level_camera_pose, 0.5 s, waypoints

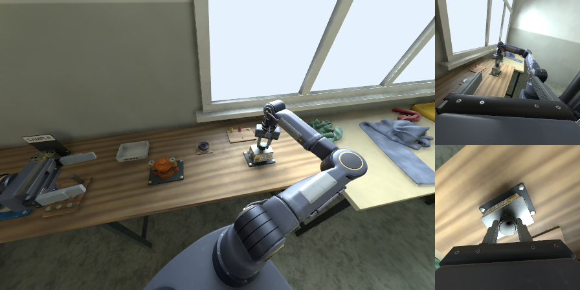R 245 567 540, 1 100 0, -97 1 23, 38. L -341 314 208, 92 7 39, 39 -12 -91, 110. Base. Camera 675, 0 72 69, 100 0 0
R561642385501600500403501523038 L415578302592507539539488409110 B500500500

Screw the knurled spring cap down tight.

R561642385501600500419500559024
